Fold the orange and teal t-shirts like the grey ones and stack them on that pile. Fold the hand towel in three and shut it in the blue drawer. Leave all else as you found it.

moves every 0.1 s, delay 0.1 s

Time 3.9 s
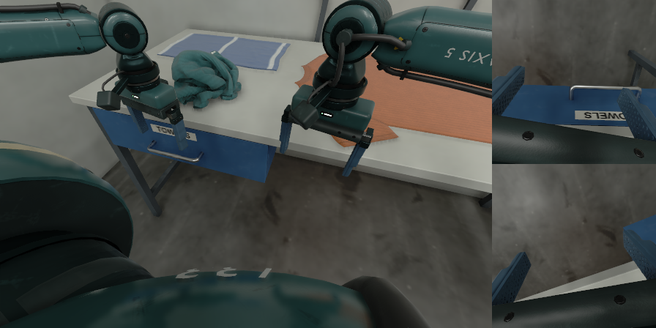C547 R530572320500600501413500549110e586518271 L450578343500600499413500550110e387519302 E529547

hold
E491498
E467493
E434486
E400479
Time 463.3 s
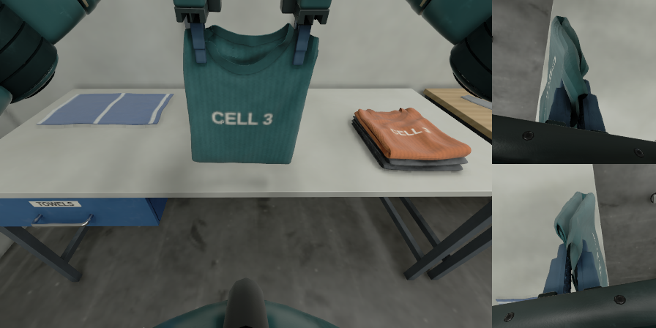C542 R524534367500599514501514401008e564512305 L474534367500599514498486599009e435512305 E500542

B501466501
B501465501
B501464500
B501463500
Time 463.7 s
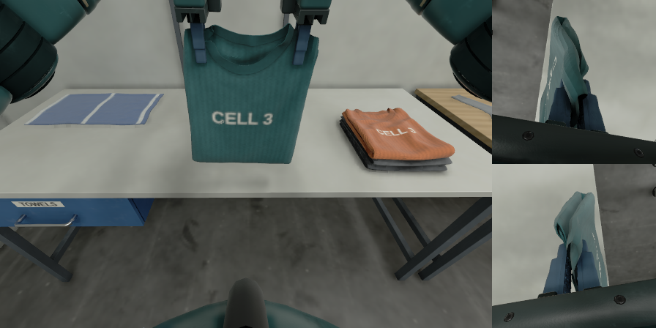C542 R524534367500599514501514401008e564512305 L474534367500599514498486599009e435512305 E500542

B501462500
B502461500
B502461500
B501461501
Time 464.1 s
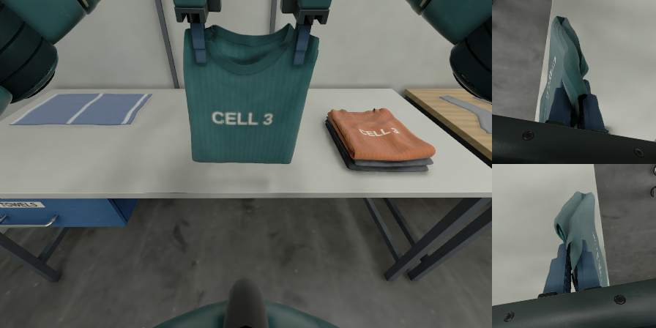C542 R524534367500599514501514401008e564512305 L474534367500599514498486599009e435512305 E500542

B501460501
B501459500
B501459500
B501459500
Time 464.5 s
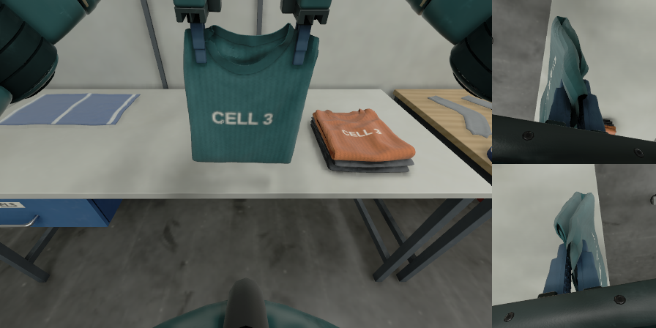C542 R524534367500599514501514401008e564512305 L474534367500599514498486599009e435512305 E500542

B502459501
B502459501
B501459500
B501459500
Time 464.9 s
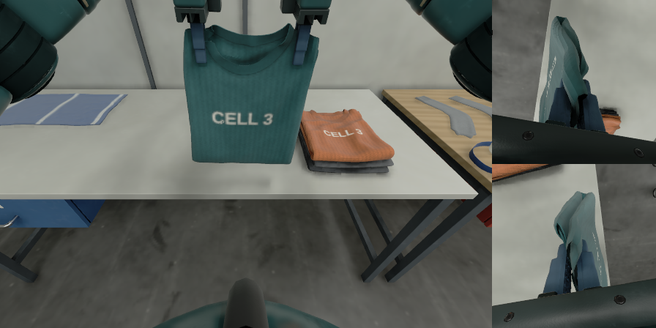C542 R524534367500599514501514401008e564512305 L474534367500599514498486599009e435512305 E500542

B501460500
B501460500
B501460500
B502461501
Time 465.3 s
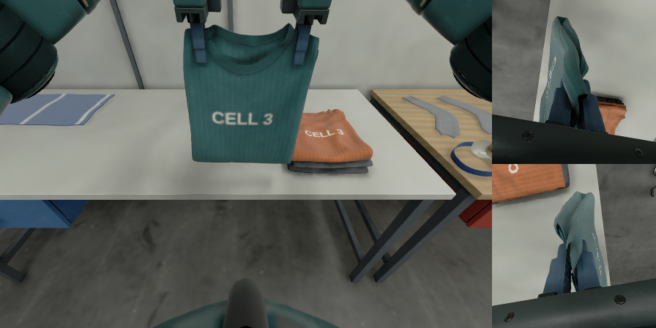C542 R524534367500599514501514401008e564512305 L474534367500599514498486599009e435512305 E500542

B502462501
B501463500
B501463500
B501464500
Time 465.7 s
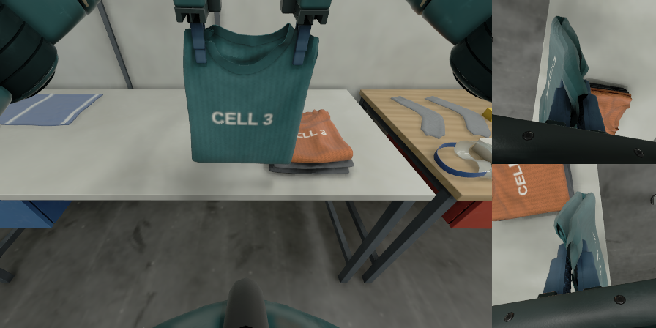C542 R524534367500599514501514401008e564512305 L474534367500599514498486599009e435512305 E500542

B501465500
B501467500
B501468501
B501469501
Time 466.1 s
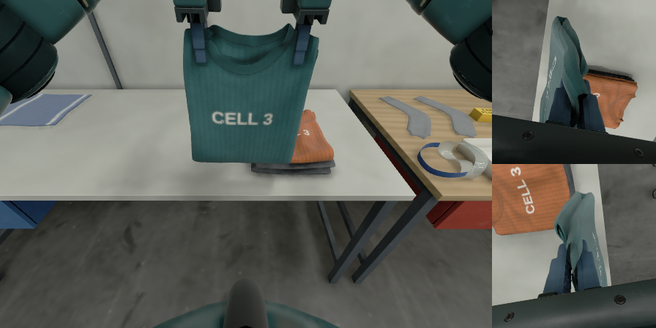C542 R524534367500599514501514401008e564512305 L474534367500599514498486599009e435512305 E500542

B501470500
B501472500
B501473500
B501475500
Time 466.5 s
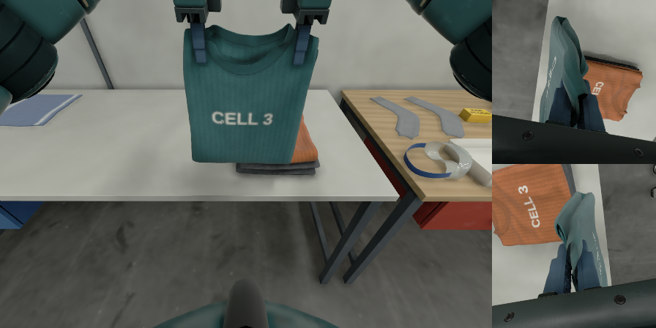C542 R524534367500599514501514401008e564512305 L474534367500599514498486599009e435512305 E500542

B501476500
B501478500
B500480500
B500482500
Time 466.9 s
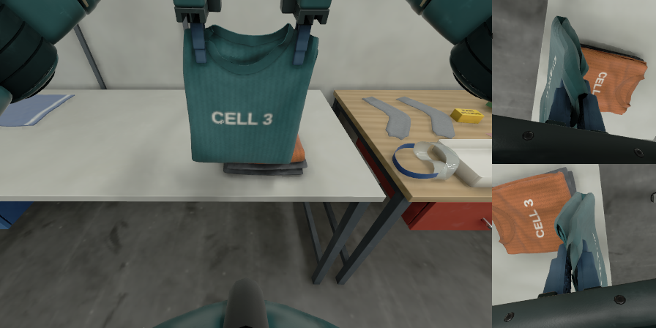C542 R524534367500599514501514401008e564512305 L474534367500599514498486599009e435512305 E500542

B501483501
B501485501
B500487500
B500489500
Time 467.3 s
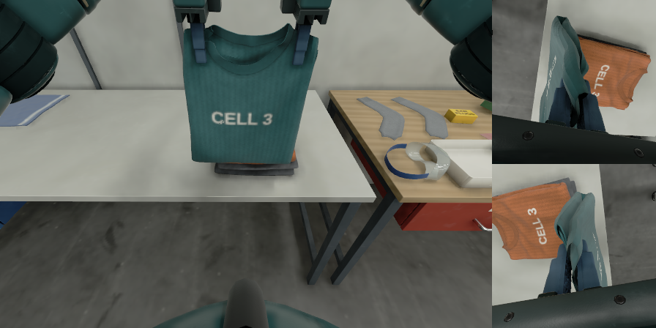C542 R524534367500599514501514401008e564512305 L474534367500599514498486599009e435512305 E500542

B500491500
B500493500
B500495500
hold
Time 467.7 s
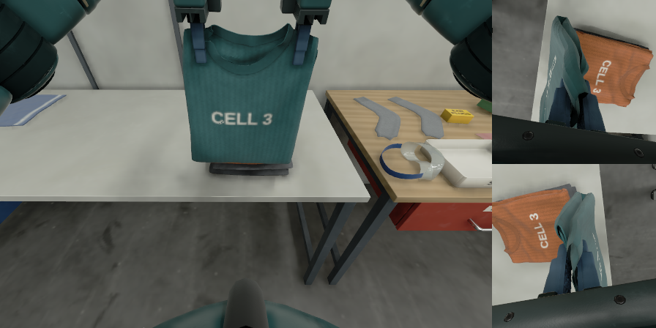C542 R524534367500599514501514401008e564512305 L474534367500599514498486599009e435512305 E500542

hold
hold
hold
hold
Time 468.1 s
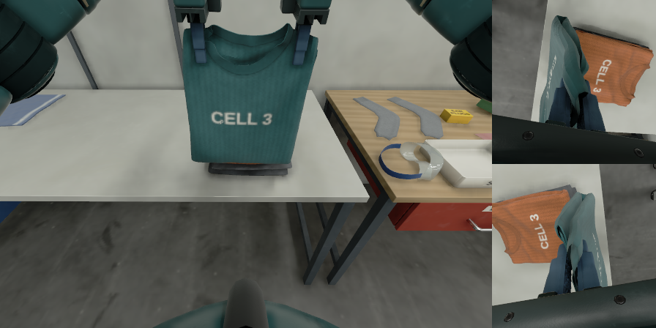C542 R524534367500599514501514401008e564512305 L474534367500599514498486599009e435512305 E500542

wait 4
B502499500
B511495501
B523491502
B530488502
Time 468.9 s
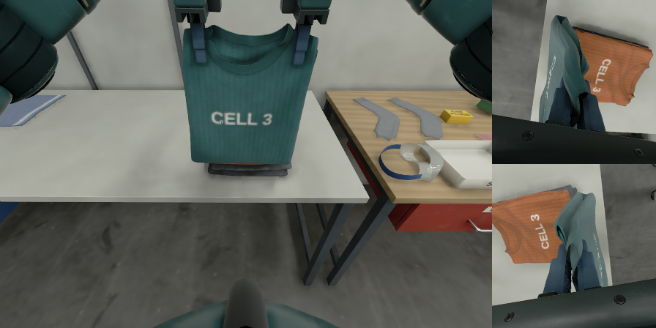C542 R524533368500599514501514401008e564512306 L474533367500599515498485599009e435512306 E500542

B526490501
B513495501
hold
hold
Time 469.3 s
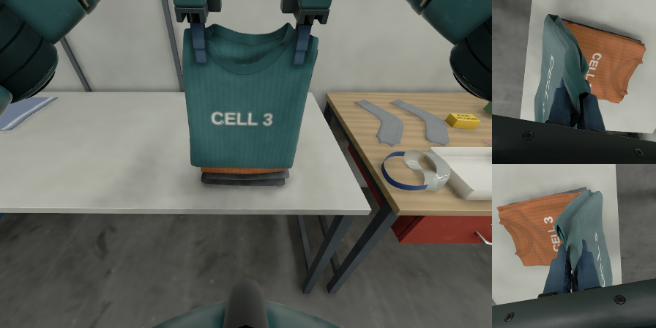C542 R524534367499599513501513401008e563512304 L474534367500599514499486599009e434512304 E500542

hold
hold
hold
hold
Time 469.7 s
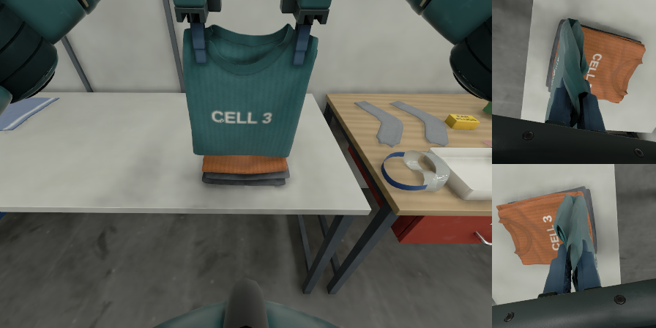C542 R524534367500599514501514401008e564512305 L474534367500599514499486599009e435512305 E500542

hold
hold
hold
hold
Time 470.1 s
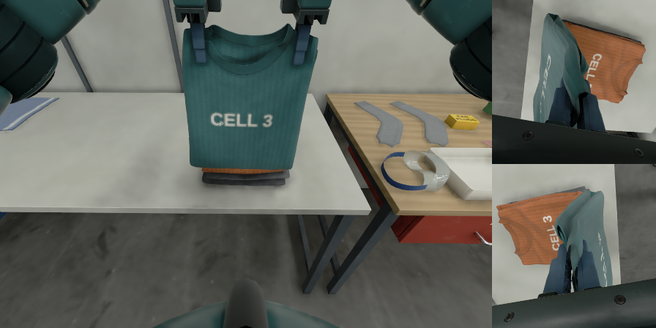C542 R524534367500599514501514401008e564512305 L474534367500599514498486599009e435512305 E500542

hold
hold
hold
hold
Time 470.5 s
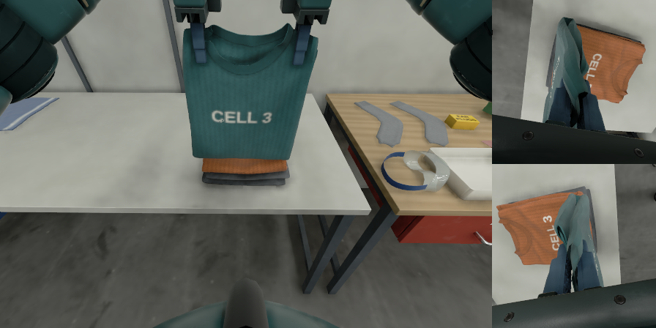C542 R524534367500599514501514401008e564512305 L474534367500599514498486599009e435512305 E500542

hold
R500500499 L500500499
R500500498 L500500498 B501500500
R500500497 L500500498 B502500500
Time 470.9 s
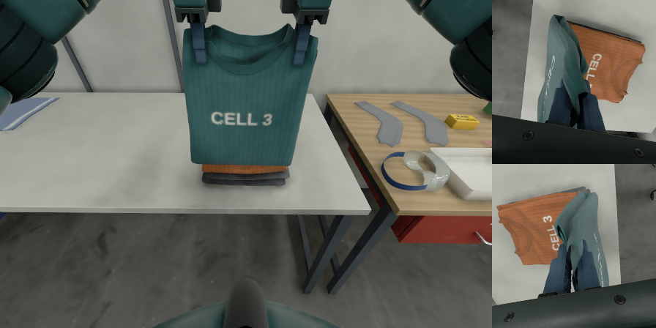C542 R524534367500599514501514401008e564512305 L474534367500599514499486599009e435512305 E500542

R500500497 L500500497 B503500500
R500500496 L500500496 B504500500
R500500495 L499500495 B505500500
R500500494 L499500495 B506500500
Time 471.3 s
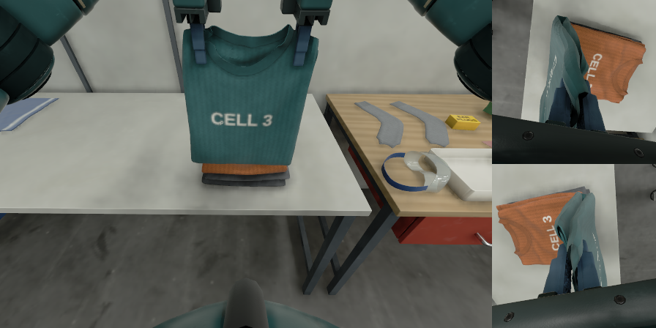C542 R524534366500599514501514401008e565513305 L474534365500599514499486599009e433513305 E500542

R500500494 L500500494 B506500500
R500500493 L500500493 B507500500
R500500492 L500500491 B508500500
R500500491 L500500491 B509500500
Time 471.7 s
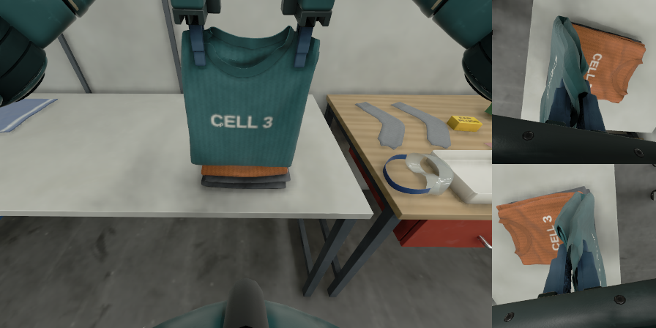C542 R524534363500599514501514401008e568513305 L474534363500599514499486599009e431513305 E500542

R500500490 L500500491 B509500500
R501500489 L500500490 B510500500
R501499488 L500499488 B511500499
R500499488 L500500488 B512500499
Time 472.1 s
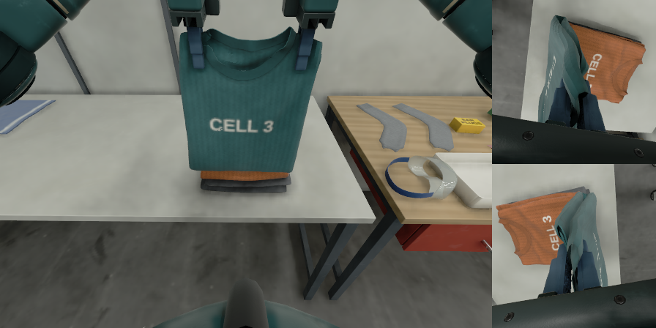C542 R524534359500599514501514401008e571514304 L474534359500599514499486599009e427514305 E500542

R500500488 L499501488 B512500500
R500500487 L499500487 B513500500
R500500486 L500499486 B513500500
R500500486 L500500486 B514500500
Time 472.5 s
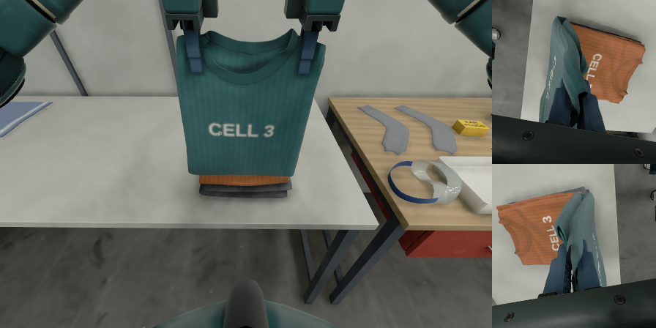C542 R524534354500599514501514401008e575515304 L474534353499599514499486599009e424515305 E500542

R500500485 L500500486 B514500500
R500500485 L500500485 B515500500
R500500485 L500500484 B515500500
R500499484e509499496 L499500484500500500500 B516499500
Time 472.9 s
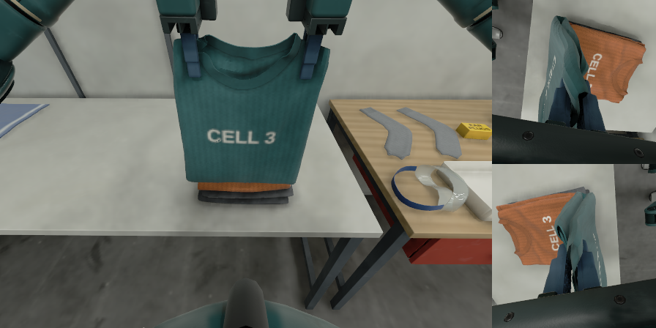C542 R524534347500599514501514401008e579516303 L474534347499599514499486599009e421516304 E500542

R500500483 L499500484 B516499500
R501500483 L500500484 B517500499
R500500483 L500500483 B517500499
R500499483 L499500483 B517500500
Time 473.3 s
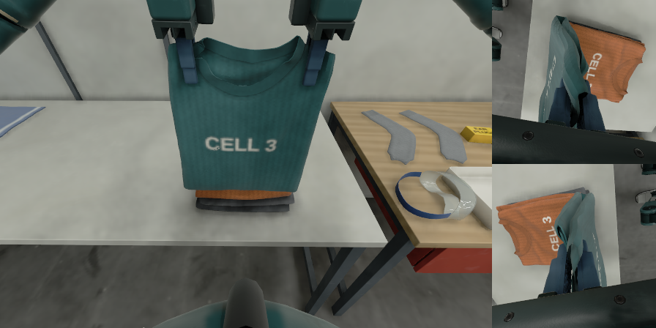C542 R524534340499599514501514401008e582516302 L474534340499599515499485599009e417516303 E500542

R500500482 L500500483 B517500500
R500500482 L500500482 B517500500
R500500482 L499500482 B517500500
R500500482 L499500482 B518500500
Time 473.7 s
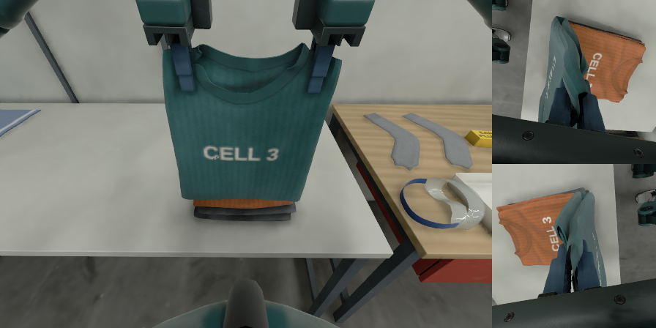C542 R524534333499599514501514401008e585516301 L474534332499599514499486599009e414515301 E500542

R500500482e506496496 L500499482500500499500 B518500500
R500500483 L500499483 B518500500
R500499482 L500500482 B517500500
R500499482 L500500482 B517500499
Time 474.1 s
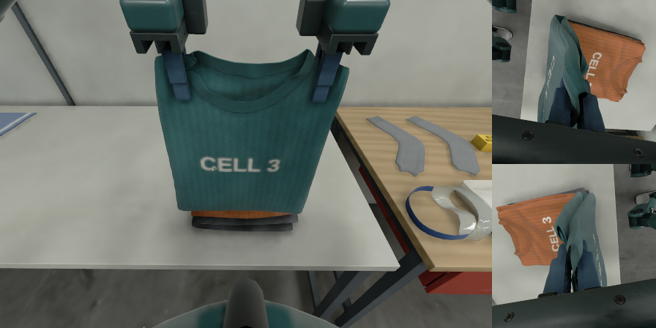C542 R524534325499599514501514401008e587516299 L474534325500599515498485599009e411515300 E500542

R500500482 L500500483 B517500499
R501500483 L500500483 B517500500
R501500483 L499500483 B517500500
R500499483 L499500483e496495496 B517500500
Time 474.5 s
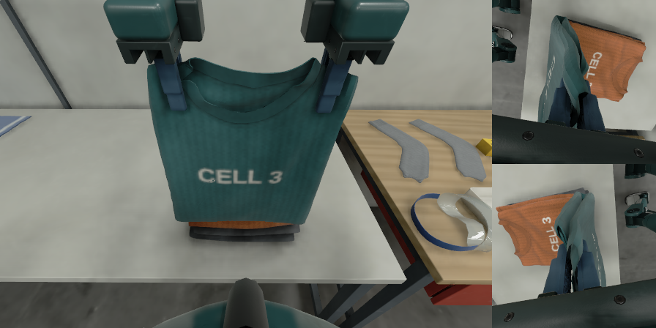C542 R524534318499599514501514401008e589515298 L474534317500599515498485599009e409514299 E500542

R500499483 L500500483 B517499500
R500500484 L500500484 B516499500
R500500484 L500499484 B516500500
R500500484 L500500485 B515500500
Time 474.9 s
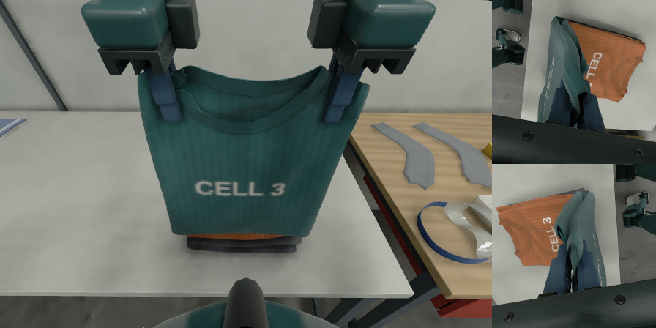C542 R524534310499599514501514401008e590515297 L474534310500599514499486599009e408513298 E500542

R500500485 L499500485 B515500500
R501500486 L500500485 B514500499
R500500486 L500500486 B514500499
R500500487 L500500487 B513500500
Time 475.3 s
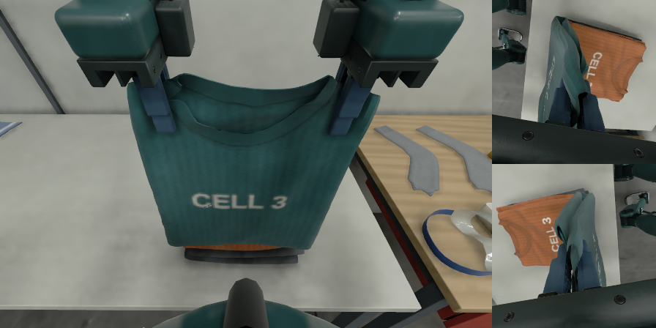C542 R524534304499599514501514401008e591514296 L473534303500599514498486599009e407512297 E500542

R500499487 L499499487 B512500500
R500500488 L500500488 B512500500
R500500488 L500500488 B512500500
R500500489 L500500490 B511500500
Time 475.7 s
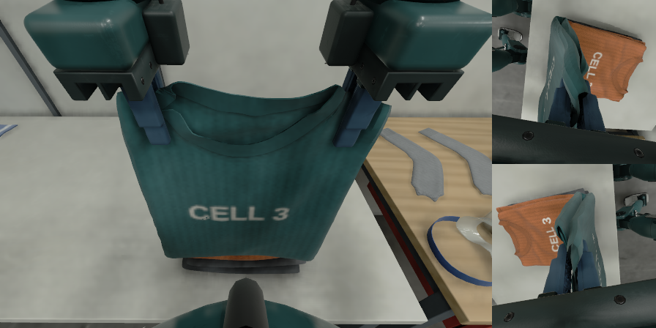C542 R524534298499599514501514401008e591512297 L473534297500599514498486599009e407510297 E500542

R500500490 L499500490 B510500500
R500499490500500499500e501494497 L500500490 B509500500
R500499491 L500500491 B508500500
R500500492 L500500492500500500500 B507500500
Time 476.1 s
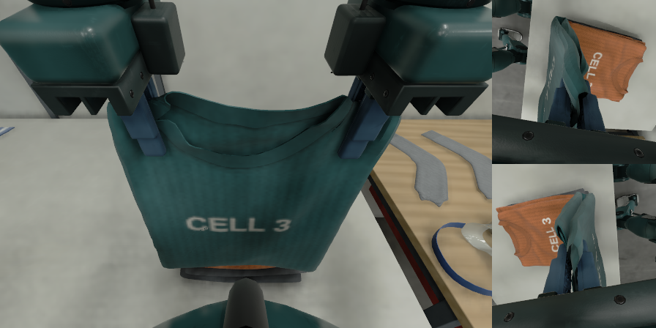C542 R524534294500599514501514401008e591511295 L473534293500599514498486599009e407509296 E500542

R500500493 L500499493 B507500500
R501500494 L500499494 B507500500
R501500495 L500500495 B506500500
R500500496 L500500496 B504500500
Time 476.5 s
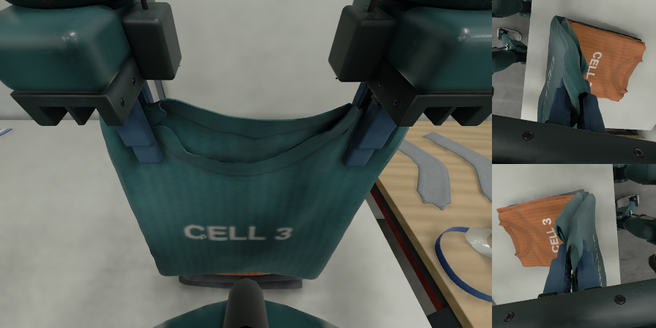C542 R524534291500599514501514401008e592510295 L473533290500599515498485599009e407508296 E500542

R500500496 L500500496 B503500500
R500500497 L499500496 B503500500
R500499498
L500500500
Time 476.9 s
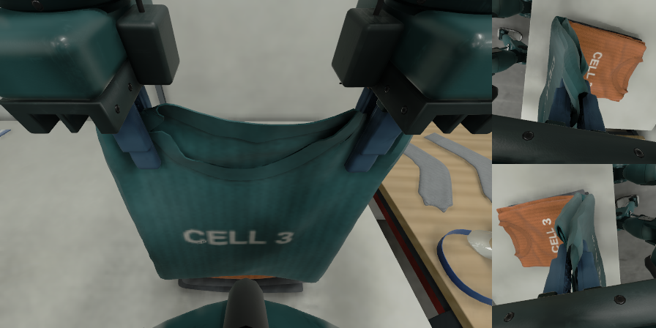C542 R524534289500599514501514401008e592509294 L473534288500599514498486599009e407508296 E500542

R500500499
hold
hold
hold
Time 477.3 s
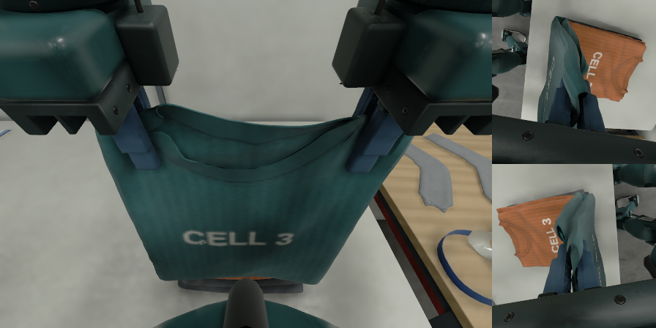C542 R524534289500599514501514401008e591509294 L473534288500599514498486599009e407508296 E500542

hold
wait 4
R501503505496500500500e504501498 L501506505496500500500e497502499
R503506510492501500500e508501495 L502511511492501500500e495503498
R504508512491501500500e509500494 L503513515490501500500e495503498
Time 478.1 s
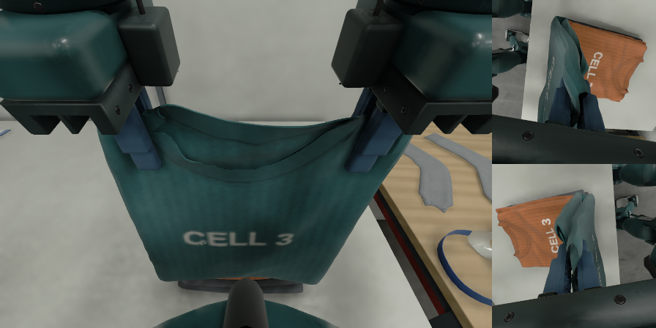C542 R524534290500599512501512401008e592509294 L474534289500599512498488599009e407508295 E500542

R503508512491500500500e508499495 L503513514491501500500e496501499
R501511513493500500500e506499496 L501515513493501500500e495501498
R501513513495500500500e504500497 L499515513495500500500e495500498
R500509509497500500500e503501498 L499510509497500500500e497500498
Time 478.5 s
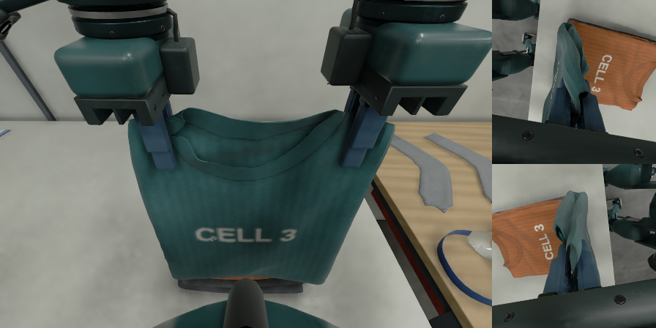C542 R525538295500600499500499400008e595509292 L475541295500600499500501600009e405509295 E500542

R500503503
hold
hold
R500500500
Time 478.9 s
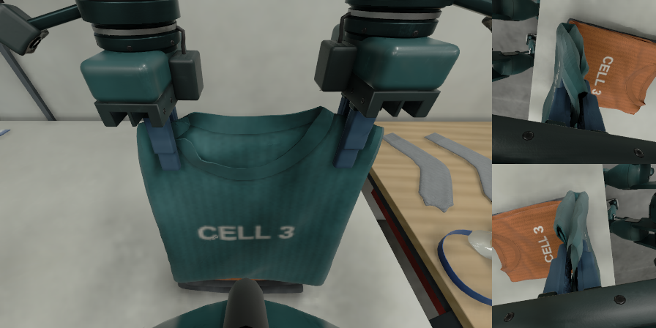C542 R525541297500600496500496400008e596509291 L475543297500600497500503600009e404509294 E500542

hold
hold
hold
hold
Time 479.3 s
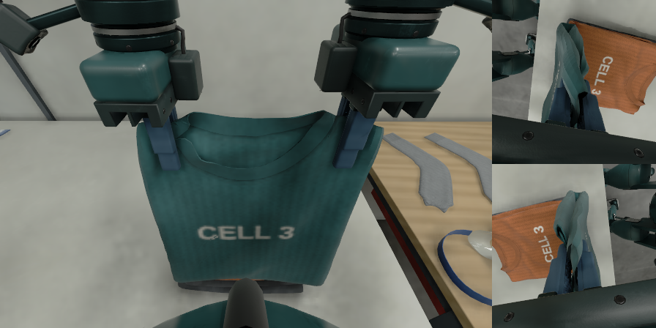C542 R525541297500600496500496400008e596509291 L475543297500600497500503600009e404509294 E500542

hold
hold
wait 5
R496498501 L496498502
R491497503e493491500 L491497503e492495493
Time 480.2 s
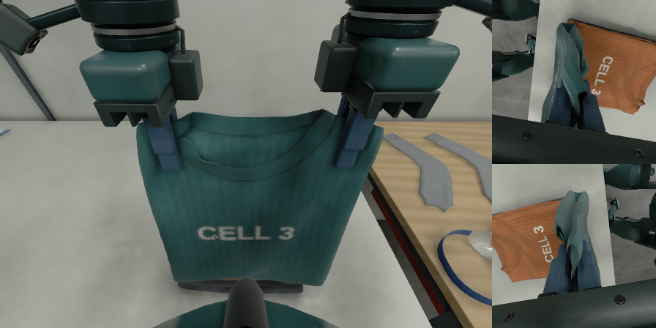C542 R525541297500600496500496400008e596509291 L475543297500600497500503600009e404509294 E500542

R489497504e492488499 L488496504e490493490
R490497504e492490500 L489497503e492495492
R494503506499500500500e495497502 L494502506499500501500e496500497
R499509510498500500500 L499509510498500501500
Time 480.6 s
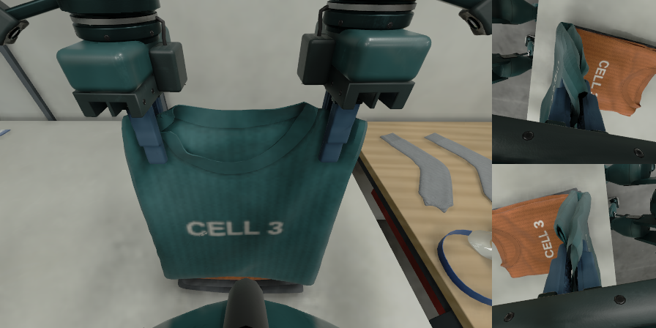C542 R521540299500600496500496400008e593505292 L470542299500600497500503600009e400507291 E500542

R501515518497500500500 L501515518496500500500
R501517526496500500500 L501518524495500500500
R501519527495500500500 L501519525496500500500
R501520524496500500500 L501519522496500501500
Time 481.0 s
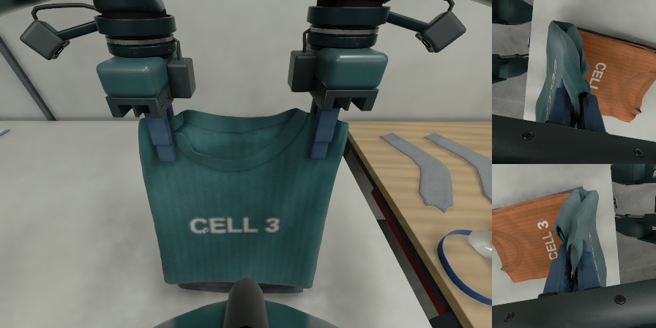C542 R521546308500600491500491400008e592509294 L470548307500600491500509600009e401511293 E500542

R501519521497500500500 L501519520496500501500
R501519521496500500500 L500519519496500500500
R500519521496500500500 L500519520497500500500
R500519521497500500500 L501518520497500500500
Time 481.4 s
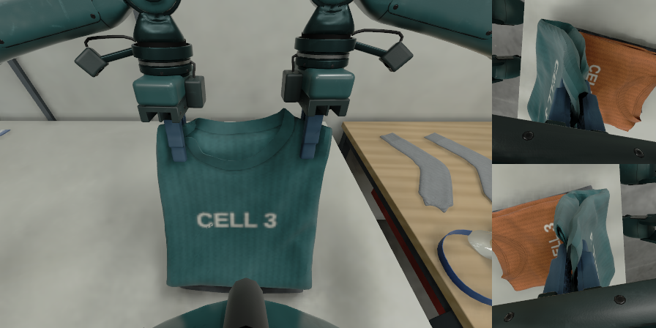C542 R521555317500599485500485401008e590515298 L471556316500599485500515599009e403517297 E500542

R501517521497500500500e494507505 L501516520497500500500e508507507
R501514521497500500500 L501514520496500500500e507505505
R500513520497500500500 L500513520496500500500
R500514520497500500500 L500513519497500500500
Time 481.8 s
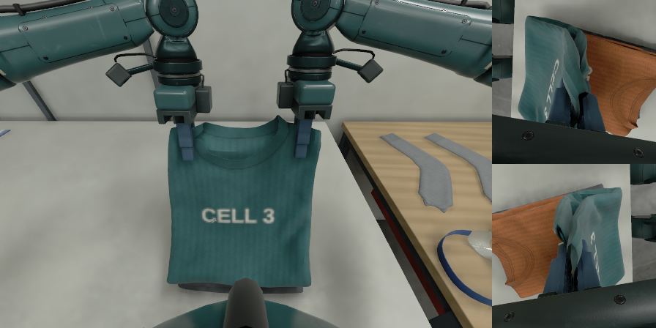C542 R521562326500598480500480402008e586519301 L471564325500598479500521598009e407521300 E500542

R501517520497500500500 L501516518497500501500
R500520519497500500500 L501519518497500501500
R500522519497501500500 L501521518497500500500
R500522519497500500500 L500521518497500500500
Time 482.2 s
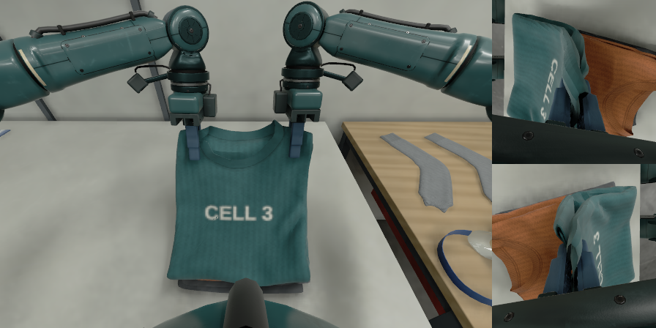C542 R522570335500597475500475403008e582524304 L471571333500597475500525597009e411525303 E500542

R500522519497500500500 L500521518497500500500
R500521518497500500500 L500520516498500500500
R500513511 L500512510499500500500
hold
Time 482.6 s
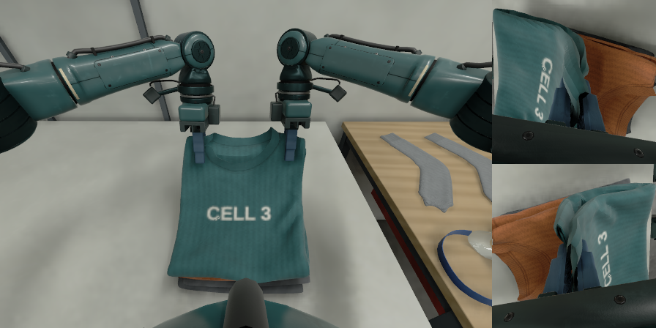C542 R522579342500595470500470405008e576530307 L471580340500596471500529596009e417530306 E500542

hold
L500500499
R500500501
hold
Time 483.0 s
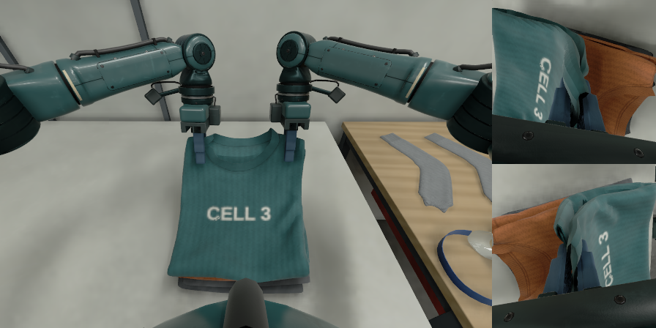C542 R522579343500596471500471404008e576530307 L471580340500596471500529596009e417531306 E500542

hold
hold
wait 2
R501509506499500500500 L500508506499500500500
R501517511498500500500 L501516512498500500500
